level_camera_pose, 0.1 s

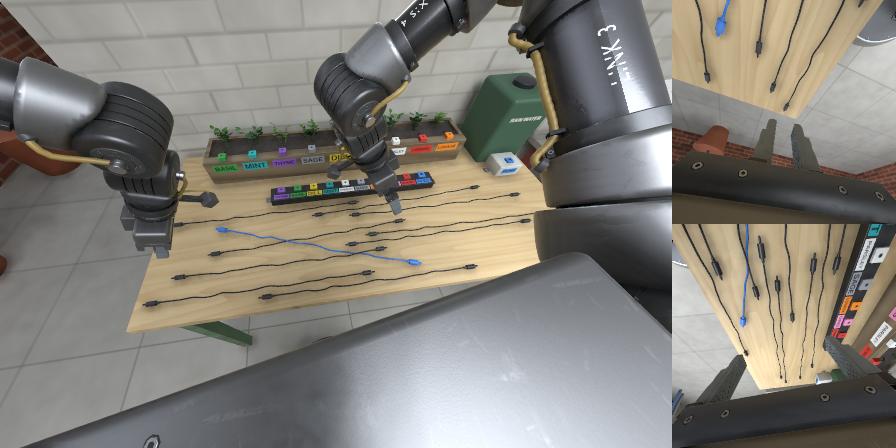R 125 417 377, 41 90 13, -30 0 95, 110. L -362 417 222, -40 91 -13, 30 0 -95, 22. Base. Camera 631, 0 83 56, 100 0 0
R531604344541590513470500595110 L410604306460591487530500405022 B500500500

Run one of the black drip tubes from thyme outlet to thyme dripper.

R531604344540591513470500595110 L410604305 B507500453
